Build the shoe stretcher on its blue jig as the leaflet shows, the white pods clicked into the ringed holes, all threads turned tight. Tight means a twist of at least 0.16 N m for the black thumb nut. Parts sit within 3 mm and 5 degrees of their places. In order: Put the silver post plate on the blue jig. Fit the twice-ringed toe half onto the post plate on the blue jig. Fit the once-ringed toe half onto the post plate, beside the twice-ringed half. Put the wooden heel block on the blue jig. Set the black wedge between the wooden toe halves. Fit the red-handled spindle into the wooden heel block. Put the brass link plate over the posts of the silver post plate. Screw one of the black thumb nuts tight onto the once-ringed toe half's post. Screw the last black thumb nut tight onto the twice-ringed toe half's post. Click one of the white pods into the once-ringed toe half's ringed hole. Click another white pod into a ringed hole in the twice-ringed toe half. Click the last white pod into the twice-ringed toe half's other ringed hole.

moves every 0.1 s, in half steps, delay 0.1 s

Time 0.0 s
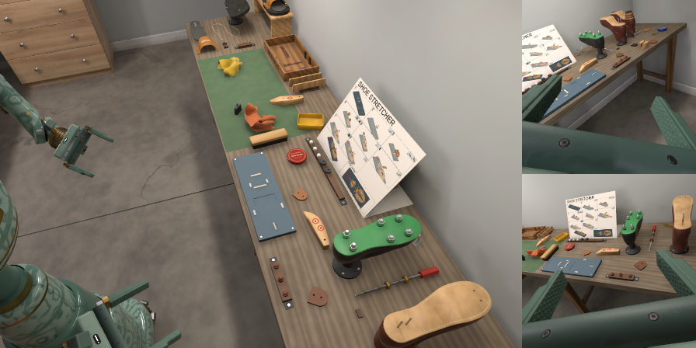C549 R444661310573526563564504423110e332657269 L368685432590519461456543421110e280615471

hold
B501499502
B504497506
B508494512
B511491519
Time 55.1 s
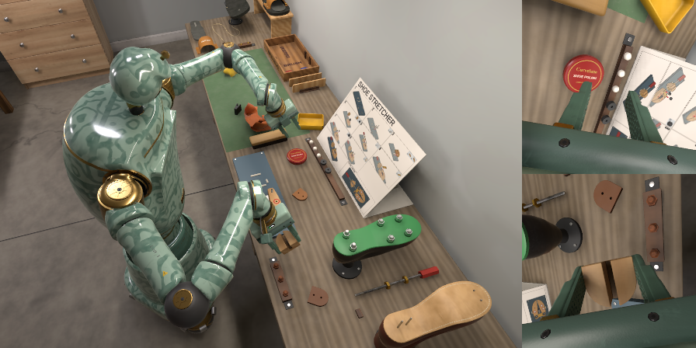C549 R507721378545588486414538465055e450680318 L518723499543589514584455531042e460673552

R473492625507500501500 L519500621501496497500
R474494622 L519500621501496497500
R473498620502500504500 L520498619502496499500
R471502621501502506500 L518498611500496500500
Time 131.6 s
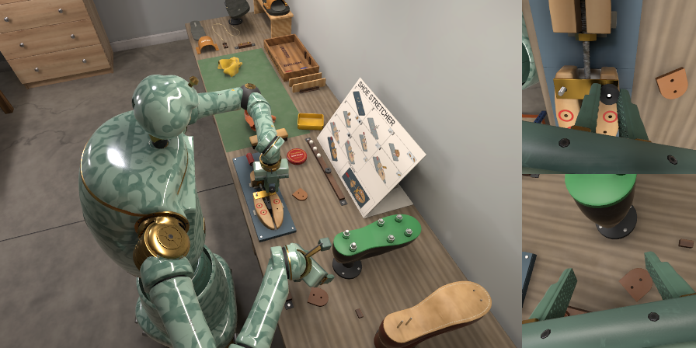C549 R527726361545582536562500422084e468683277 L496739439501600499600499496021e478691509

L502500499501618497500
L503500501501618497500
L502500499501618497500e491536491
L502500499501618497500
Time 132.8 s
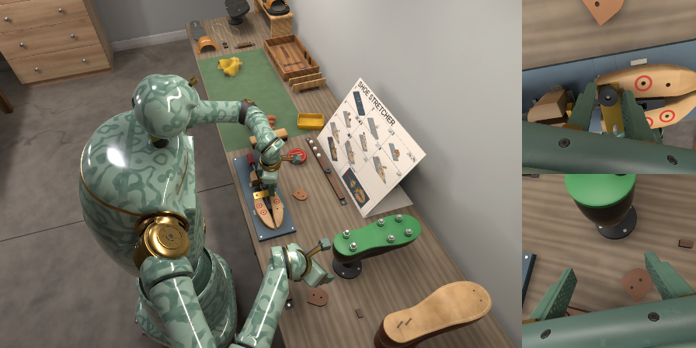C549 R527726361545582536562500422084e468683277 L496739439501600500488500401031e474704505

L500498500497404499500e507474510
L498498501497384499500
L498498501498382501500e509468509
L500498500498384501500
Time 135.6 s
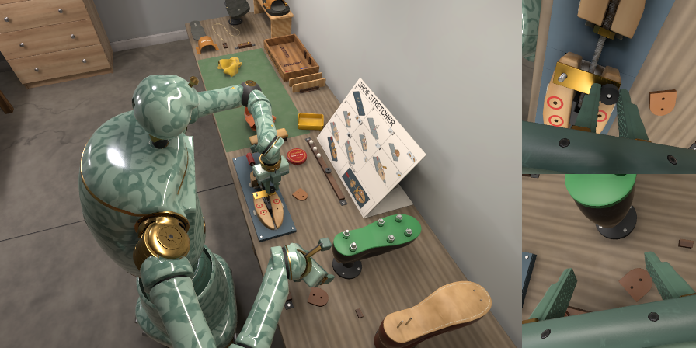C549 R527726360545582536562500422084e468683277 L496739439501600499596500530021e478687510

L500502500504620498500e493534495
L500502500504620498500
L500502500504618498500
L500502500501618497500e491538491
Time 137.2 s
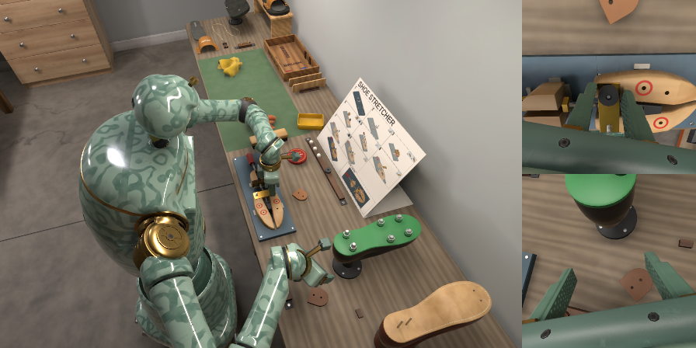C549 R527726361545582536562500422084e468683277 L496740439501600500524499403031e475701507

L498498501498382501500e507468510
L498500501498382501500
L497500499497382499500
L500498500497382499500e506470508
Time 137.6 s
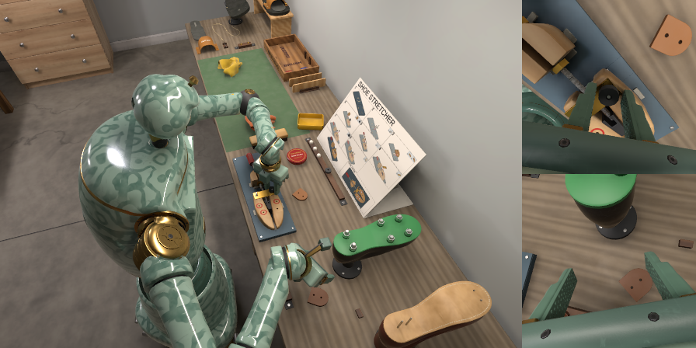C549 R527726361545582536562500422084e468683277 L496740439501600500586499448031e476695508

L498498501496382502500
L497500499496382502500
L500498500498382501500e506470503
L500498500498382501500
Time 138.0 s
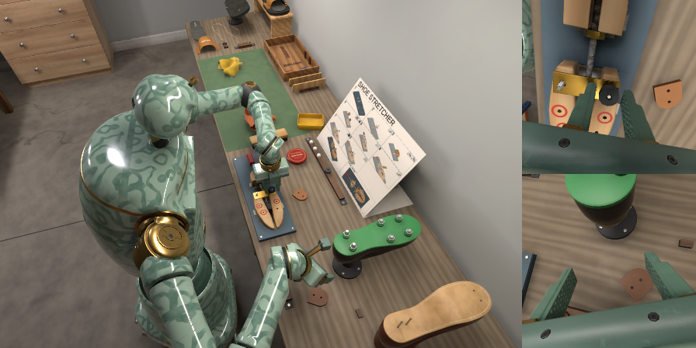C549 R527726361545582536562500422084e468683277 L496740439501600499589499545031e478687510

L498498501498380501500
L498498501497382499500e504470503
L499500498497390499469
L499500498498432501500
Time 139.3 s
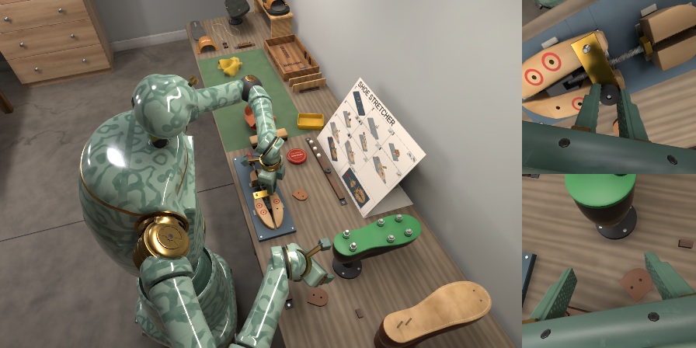C549 R527726361545582536562500422084e468683277 L496740439501600500547500588021e479682510

L500500500502618499500e495534498
L500500500504620498500
L500500500504618498500
L500500500504618498500e493534495
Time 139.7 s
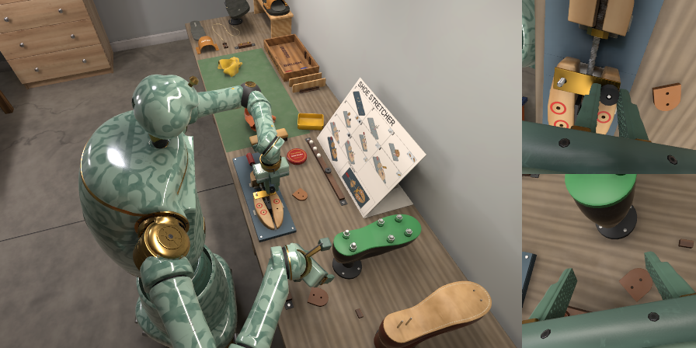C549 R527726361545582536562500422084e468683277 L496740439500600499598500518021e478689509

L500500500502618499500
L500500500501618497500
L500500500501618497500e492534493
L500500500502620499500
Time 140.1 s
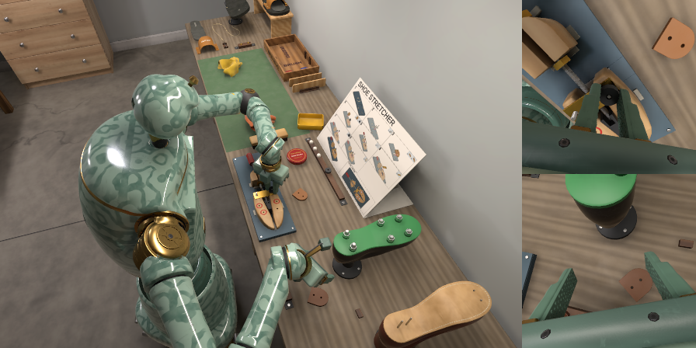C549 R527726361545582536562500422084e468683277 L496740439500600499568499427021e476698508

L500500500502620499500e490536489
L500500500501610497500
L500500500501568497500
L500500500502524499510
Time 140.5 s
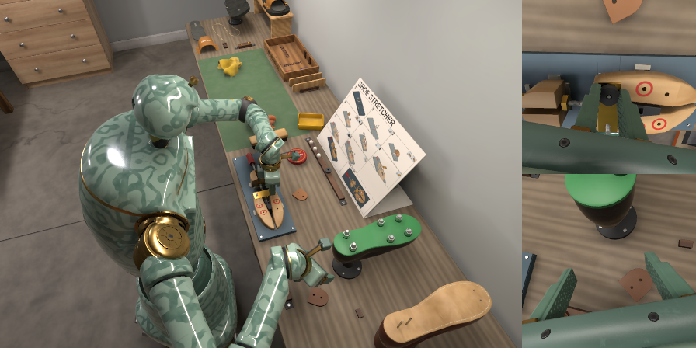C549 R527726360545582536562500422084e468683277 L496740439500600499498499400021e474703506

hold
hold
hold
L500498500499492498500
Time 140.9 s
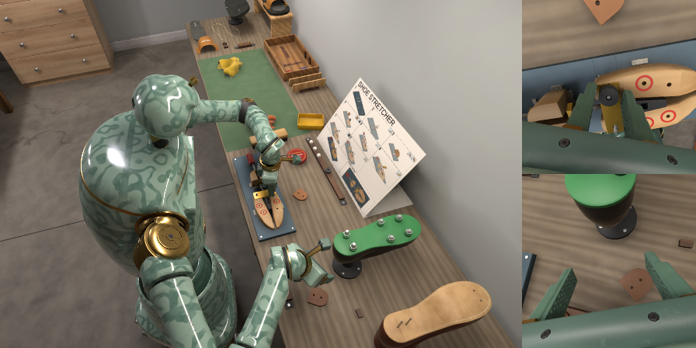C549 R527726361545582536562500422084e468683277 L496740439501600500487500401031e474703506

L500498500499450498500e503490505
L498498501498406501500
L498498501498386501500
L500500500497382499500e507468510
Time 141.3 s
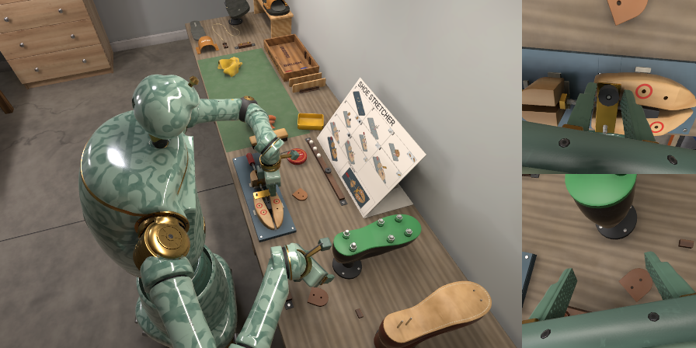C549 R527726361545582536562500422084e468683277 L496740439501600499524499403031e475701507

L499500498497382499500
L498498501498382501500e506472506
L498498501496382502500
L497500499496382500500
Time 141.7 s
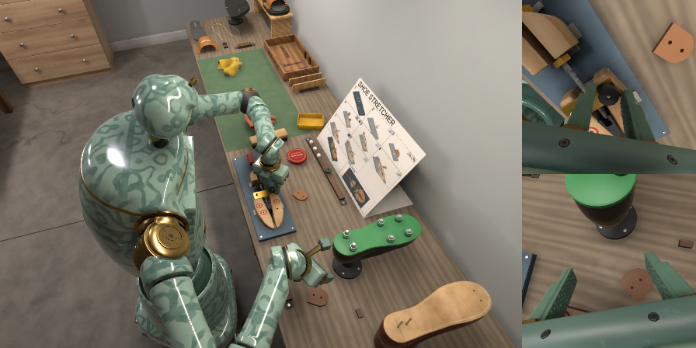C549 R527726360545582536562500422084e468683277 L496740439501600500595499468031e477692509

L500498500497382499500
L500498500498382501500e508470503
L500498500498382501500
L497498499498382501500
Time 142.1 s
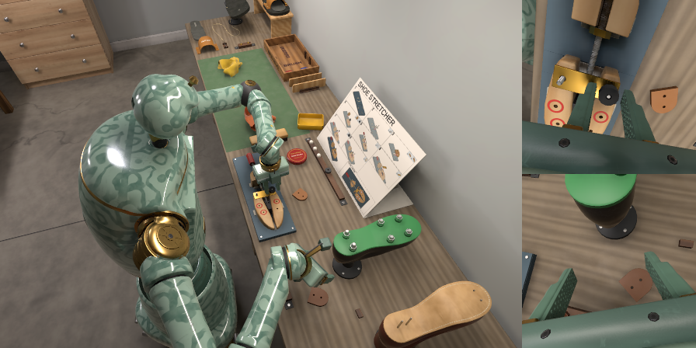C549 R527726361545582536562500422084e468683277 L496740439501600499584499555031e479685510

L497498499498382501500e504474503
L498500501498390501500
L500500500497432499500
L500498500499476498500
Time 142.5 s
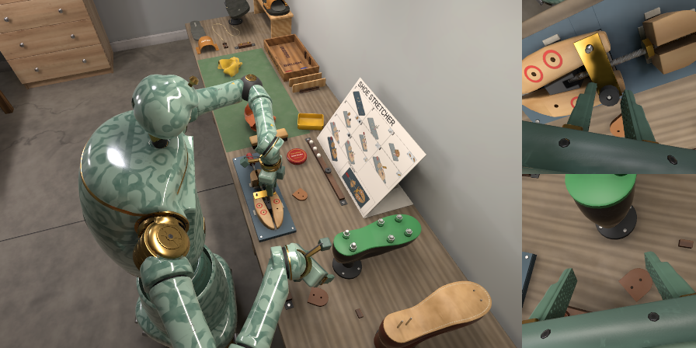C549 R527726361545582536562500422084e468683277 L496740439501600500517500599031e479680510

hold
hold
L499498498499502503469
hold
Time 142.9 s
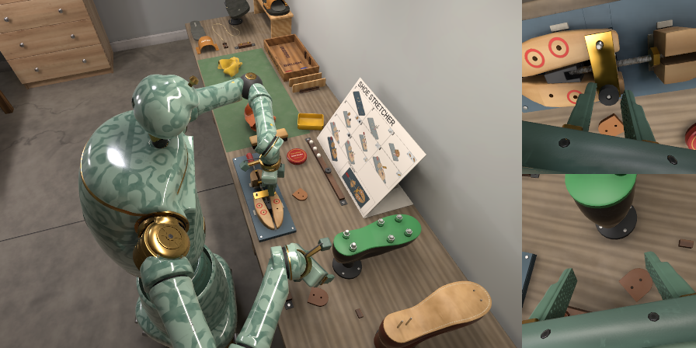C549 R527726361545582536562500422084e468683277 L496740439502600500512500599031e479679510

hold
L499500498500508500500
L500500500500550500500
L500500500500596500500
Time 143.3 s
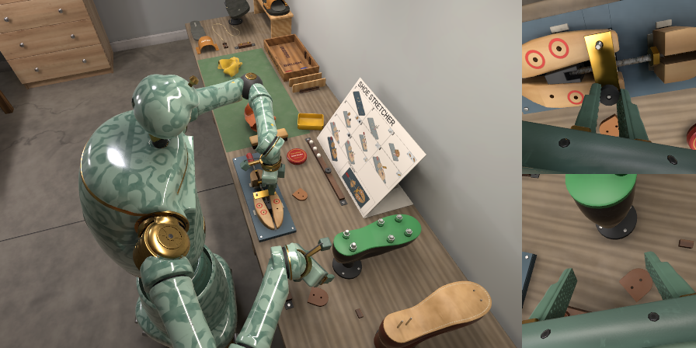C549 R527726361545582536562500422084e468683277 L496740439501600500515500599021e480679510

L500500500500614500500e495534498
L499500498502618499500
L500500500502618499500
L500500500502618499500e494534497
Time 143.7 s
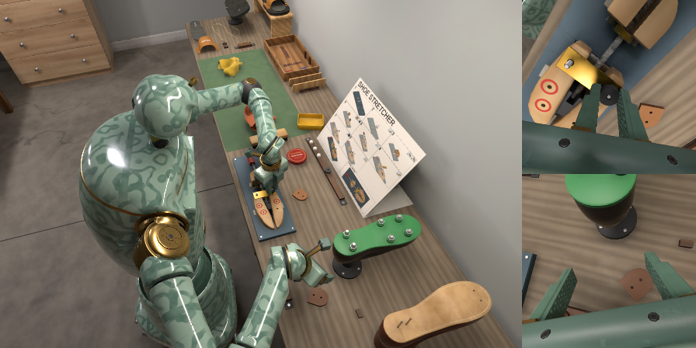C549 R527726361545582536562500422084e468683277 L496740439500600499581500558021e479685510

L500500500502618499500
L500500500502620499500
L500500500501618497500e492534493
L500500500501618497500
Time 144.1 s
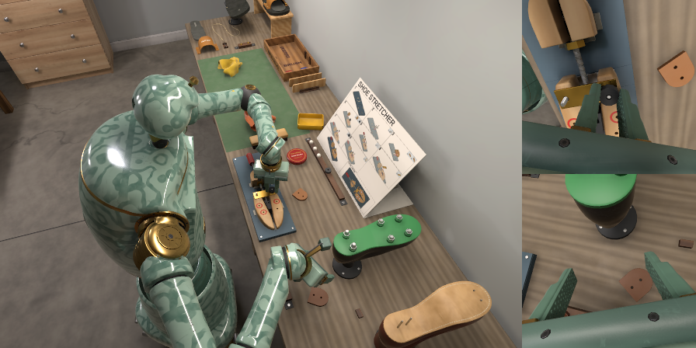C549 R527726361545582536562500422084e468683277 L496740439499600499596500473021e477692509

L500500500501618497500e491536491
L500500500501618497500
L500500500502618499500e490536489
L502500499502610499500
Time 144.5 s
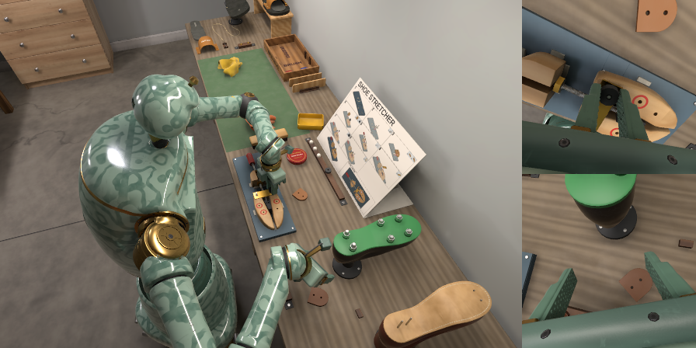C549 R527726360545582536562500422084e468683277 L496740439500600499539499408021e475699507

L501500497501568497500
L500500500499524498510
hold
L500500500500500500500
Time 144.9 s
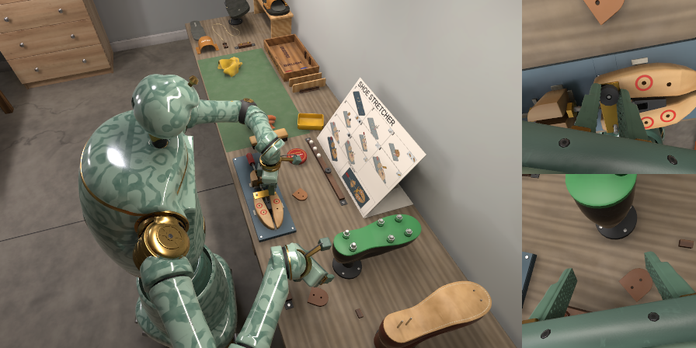C549 R527726361545582536562500422084e468683277 L496740439500600499487499401031e474704506

hold
L499498498500492500500
L497498499499450498500
L498498501499404498500e507476510
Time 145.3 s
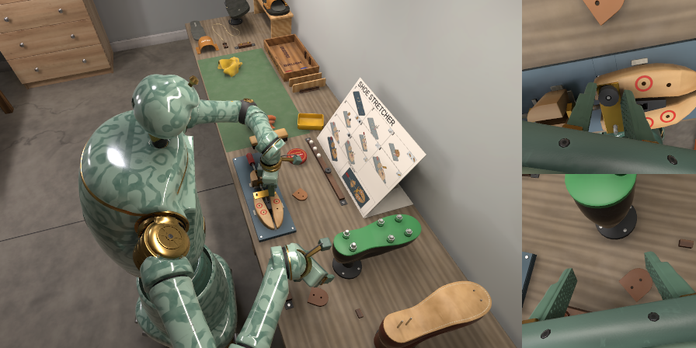C549 R527726361545582536562500422084e468683277 L496740439500600499489499401031e474703506

L498498501498384501500
L500500500498382501500
L500498500498382501500e506468508
L498498501498384501500
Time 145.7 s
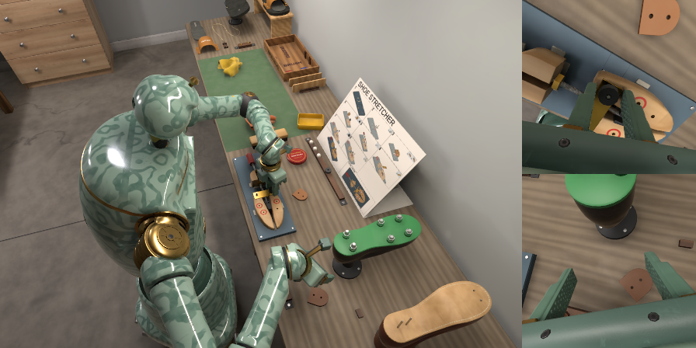C549 R527726361545582536562500422084e468683277 L496740439501600500564499423031e476697508

L498500501498382501500
L500500500498382501500e507470505
L499498498498382501500
L497498499500382500500
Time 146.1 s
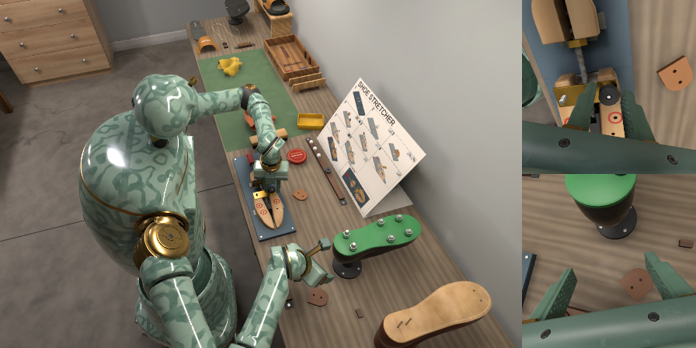C549 R527726361545582536562500422084e468683277 L496740439500600499600500501031e478690509

L498498501500382500500e504472503
L498498501497382499500
L498500501497380499500
L500500500498390501469
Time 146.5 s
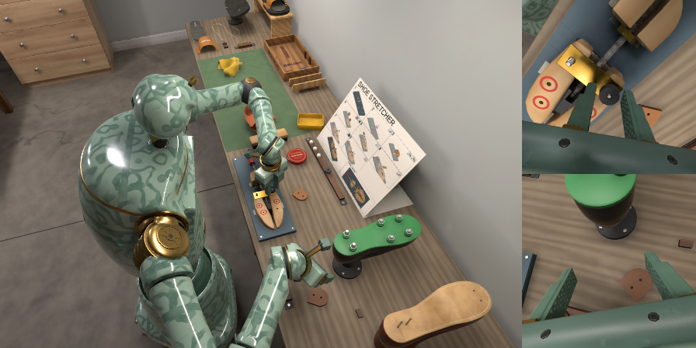C549 R527726361545582536562500422084e468683277 L496740439501600499562500579031e479683510

L499498498498432501500
L497498499500476500500
hold
hold
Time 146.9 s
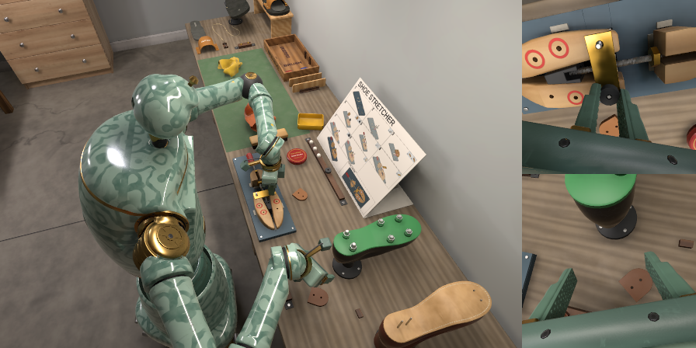C549 R527726361545582536562500422084e468683277 L496740439501600500513500599021e480679510

hold
L500498500500508500500
L500498500500546500500e498520501
L500500500500588500500
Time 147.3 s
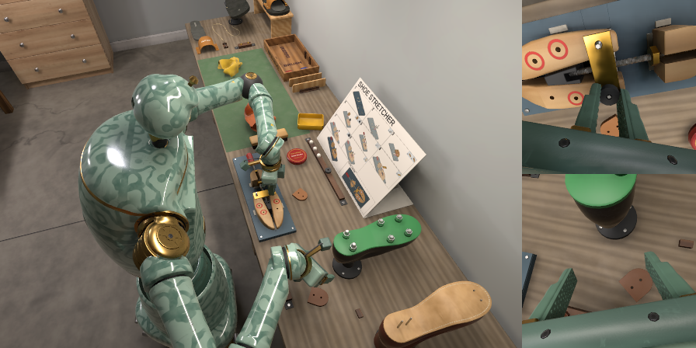C549 R527726361545582536562500422084e468683277 L496740439501600500520500598021e480679510

L500500500500608500500
L500500500502610499500
L498500501502610499500e494530497
L500500500502610499500
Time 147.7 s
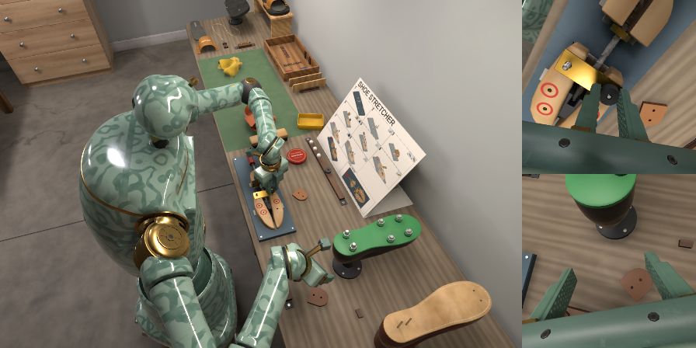C549 R527726360545582536562500422084e468683277 L496740439500600499584500554021e479685510

L500500500502612499500
L500500500502610499500e494532494
L500500500501610497500
L500498500501612497500
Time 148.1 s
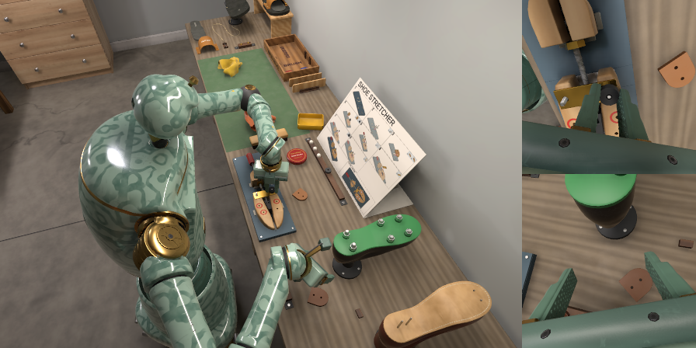C549 R527726361545582536562500422084e468683277 L496740439499600499597500474021e477691509

L500498500501610497500e494530492
L500500500502602499500
L502500499501564497500
L500500500501522497500
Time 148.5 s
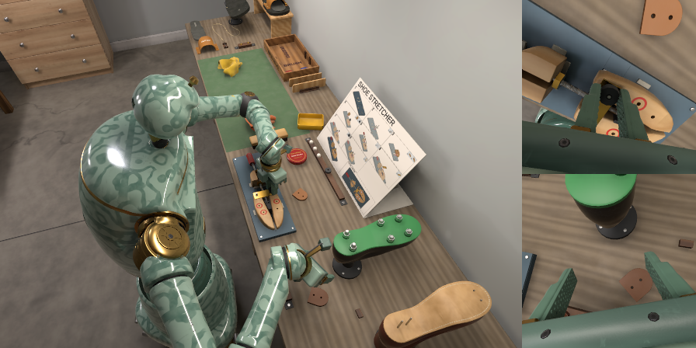C549 R527726361545582536562500422084e468683277 L496740439500600499551500414021e476698508

hold
hold
L502498499502514499500
L503498501501530497500
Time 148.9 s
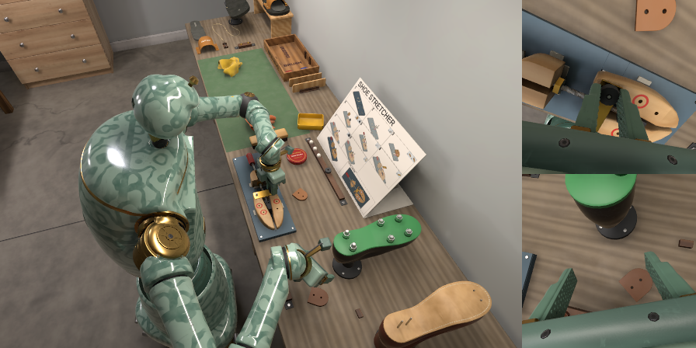C549 R527726361545582536562500422084e468683277 L496740439500600500546499411021e476698507

L503498501501536497500
L504498500501536497500e497516495
L504498498502536499500
L502500499501536497500
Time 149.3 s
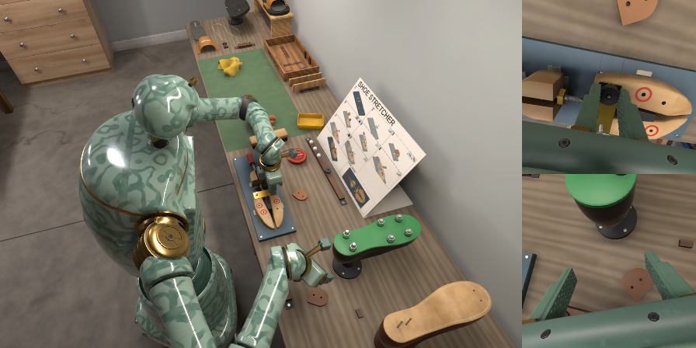C549 R527726361545582536562500422084e468683277 L496740439500600500521500402021e475700507

L502500499501538497500
L502500499502538499500
L504500498502538499500
L504500498502538499500
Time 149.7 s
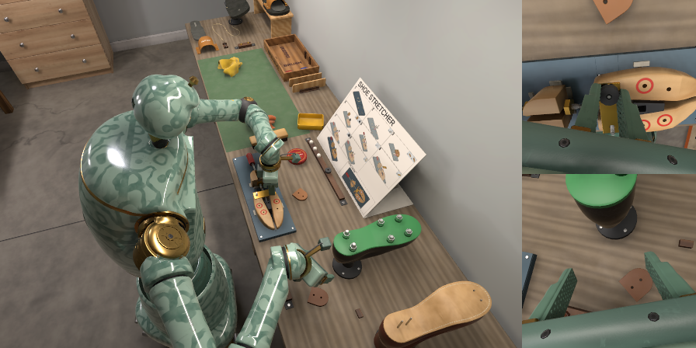C549 R527726361545582536562500422084e468683277 L496740439501600500493500400021e475702506

L504500498502536499500e494516494
L504500498502534499500
L504500498501528497500
L502500499499520498500
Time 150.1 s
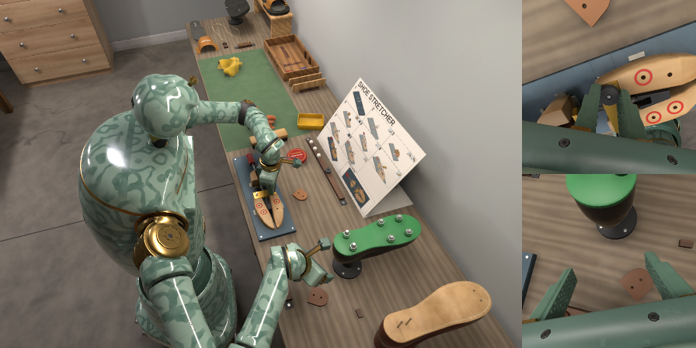C549 R527726361545582536562500422084e468683277 L496740439501600500467500406021e474705505

L500500500500498500500
hold
hold
hold
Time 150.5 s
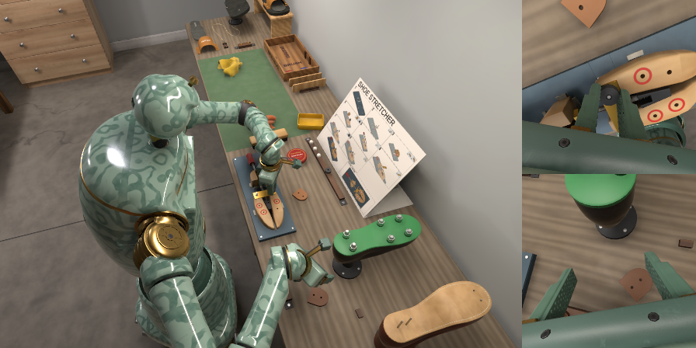C549 R527726361545582536562500422084e468683277 L496740439501600500467500406021e474705505

hold
L500500500500498500511
hold
hold
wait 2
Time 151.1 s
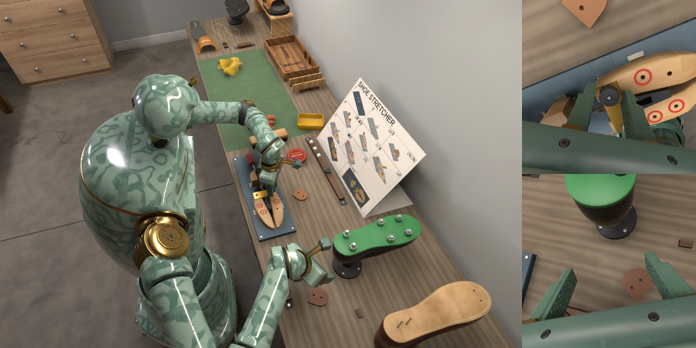C549 R527726361545582536562500422084e468683277 L496740439500600500467500405032e474705505

hold
L499484498
L500466500500498500500
L504442503501488497500
L510426506499474494500
